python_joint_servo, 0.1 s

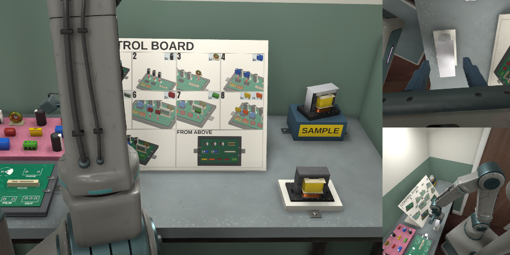R joints -49 6 -5 138 1 35 98, 287 219 102, 0 0 -100, 82 58 1, 56. Torso joints 444. Camera -239 -298 672, 72 44 -54, 54 -84 3
arm.servo_j([-0.859, 0.112, -0.093, 2.409, 0.015, 0.616, 1.710])
arm.gripper.move(0.056)
torso.move(0.444)

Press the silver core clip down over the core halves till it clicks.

arm.servo_j([-0.852, 0.136, -0.094, 2.425, 0.021, 0.577, 1.698])
